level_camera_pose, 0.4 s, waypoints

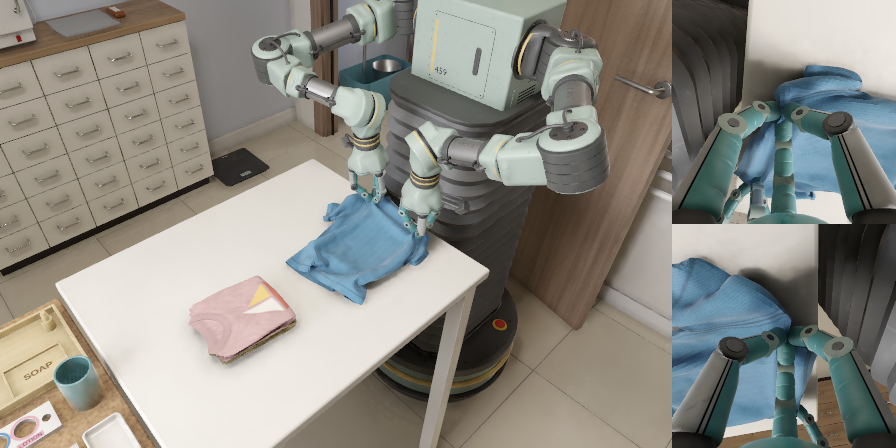R 83 760 1002, 11 99 2, 99 -11 6, 2, tips 0 -5 147, 8 7 147, -8 7 147. L 183 762 878, 3 99 11, -6 11 -99, 2, tips 0 7 147, 8 -6 148, -8 -6 147. Base. Camera 1642, 0 65 76, 100 0 0
R521690500511599502599489506002t500500500i500500500m500500500 L546690470503599511494511401002t500500500i500500500m500500500 B500500500

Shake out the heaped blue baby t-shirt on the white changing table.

R525693505513599505599487506033t500527482i469480472m530480473 L550693473506599512493513401033t500475483i467521470m531519473
